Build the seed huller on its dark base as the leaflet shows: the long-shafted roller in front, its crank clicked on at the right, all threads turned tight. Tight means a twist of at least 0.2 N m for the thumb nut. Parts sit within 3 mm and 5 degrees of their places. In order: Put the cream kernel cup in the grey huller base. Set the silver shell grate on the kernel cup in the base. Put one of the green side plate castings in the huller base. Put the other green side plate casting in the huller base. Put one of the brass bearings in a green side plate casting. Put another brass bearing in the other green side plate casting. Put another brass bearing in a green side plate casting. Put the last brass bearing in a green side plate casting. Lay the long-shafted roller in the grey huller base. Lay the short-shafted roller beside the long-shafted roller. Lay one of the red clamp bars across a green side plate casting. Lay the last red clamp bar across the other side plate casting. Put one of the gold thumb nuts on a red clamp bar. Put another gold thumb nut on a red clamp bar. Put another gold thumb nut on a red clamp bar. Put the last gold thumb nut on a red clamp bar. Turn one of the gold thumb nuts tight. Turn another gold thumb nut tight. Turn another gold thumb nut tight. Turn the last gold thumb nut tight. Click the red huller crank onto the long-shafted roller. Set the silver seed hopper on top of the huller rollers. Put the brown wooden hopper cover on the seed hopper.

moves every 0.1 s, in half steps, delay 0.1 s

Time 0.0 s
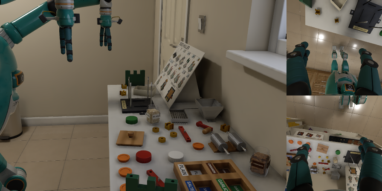C519 R434545490499600500467500594126t500425646i512574647m488574647e402499424 L454553599500600500534500406126t500575645i512426647m488426647e385508625

hold
R498492500e484482503 L500490500e502504504
R496474500500500498500e459444512 L498470498500500498500e507506507
R496456500e438410522 L496454500e506496503
R496452500502500498500e430398530 L496450500502500498500e504486496
R500460500e439404536 L498462500e503484492
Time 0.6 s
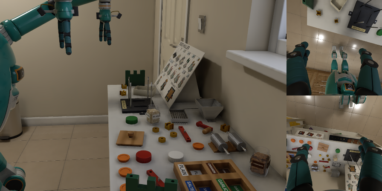C519 R433536490501600500467500594126t500425646i512574647m488574647e390483428 L453544599502600501534500406126t500575645i512426647m488426647e386507625

R504476500500500502500e466436529 L502482502500500502500e507496489
R508496499498500502500e495474516 L506504503498500504500e511514493
R506508499498500502500 L506514501e508520499
hold
hold
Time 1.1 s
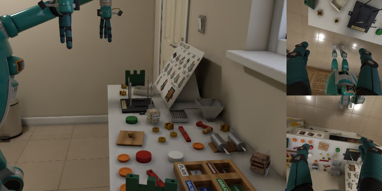C519 R434534489499600500467500594126t500425646i512574647m488574647e387475432 L454543599500600500534500406126t500575645i512426647m488426647e388508624

hold
hold
R502498498
R505496492502500500500
R509492483506500497500
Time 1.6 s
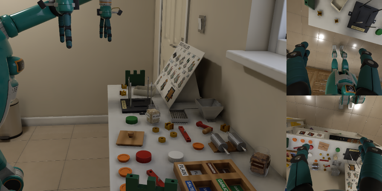C519 R434534489499600500467500594126t500425646i512574647m488574647e387475431 L454543599500600500534500406126t500575645i512426647m488426647e388508624

R510490475508500495500
R513488467510500495500
R518488458512500497500e494526454
R522492454514498497500e494532450
R522496452516496497500e499544446
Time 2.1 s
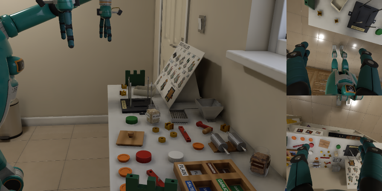C519 R439531480503599511466491594126t500425646i512574647m488574647e385482420 L454542599500600500534500406126t500575645i512426647m488426647e388508624

R522502450516494497500e505554443
R524510452518492496500e511562445
R527520460518490498500e520568448
R529530469516486501500e532574457
R530536479514482501500e539576466
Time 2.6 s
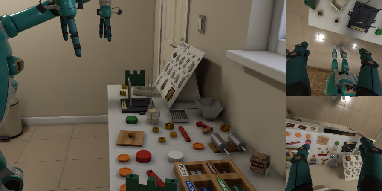C519 R446534469503596528458476587126t500425646i512574647m488574647e390500405 L454542599500600500534500406126t500575645i512426647m488426647e388508624

R532544493512480501500e548580478
R531550507510476501500e559578491
R532554521506470499500e567574504
R531552537502468498500e572566518
R529550552498466498500e577558533
